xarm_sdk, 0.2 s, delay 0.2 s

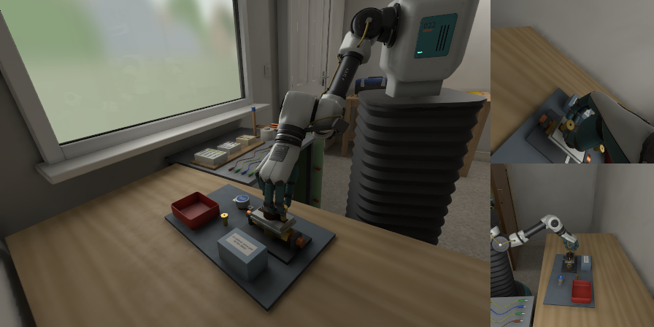R 539 -390 116, 0 1 -100, 93 -36 0, 18, tips 16 30 124, 23 63 125, 6 63 125, -10 41 57, -22 41 52. Base. Camera 962 -325 412, -87 -30 -40, -29 95 -8
arm.set_servo_cartesian([539.4, -389.6, 116.4, -179.9, -0.7, 68.8])
arm.set_gripper_position(160)
arm.move_thumb(15.6, 30.0, 124.3)
arm.move_index(23.3, 62.9, 124.9)
arm.move_middle(5.9, 63.1, 124.5)
arm.move_ring(-10.0, 41.0, 57.3)
arm.move_little(-21.9, 40.7, 52.1)
base.move(0.0, 0.0, 0.0)

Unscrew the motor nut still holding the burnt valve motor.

arm.set_servo_cartesian([540.8, -389.2, 114.9, -179.7, 0.2, 16.9])
arm.set_gripper_position(176)
arm.move_thumb(15.7, 29.2, 123.9)
arm.move_index(23.3, 64.4, 124.9)
arm.move_middle(5.8, 63.5, 124.7)
arm.move_ring(-10.0, 40.8, 63.3)
arm.move_little(-21.5, 39.5, 57.9)
base.move(0.0, -0.1, 0.0)
